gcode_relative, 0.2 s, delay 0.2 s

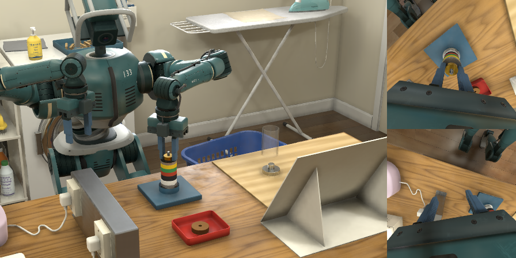R 401 -199 205, 0 -1 -100, -50 87 -1, 66. L 502 40 133, -1 1 -100, 75 67 0, 29. Base. Camera 2027 -637 902, -83 41 -38, 45 89 0

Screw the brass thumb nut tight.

T2 G91 G1 X-0.8 Y-0.5 Z-0.1 A-0.1 B0.0 C-23.8 S19.0
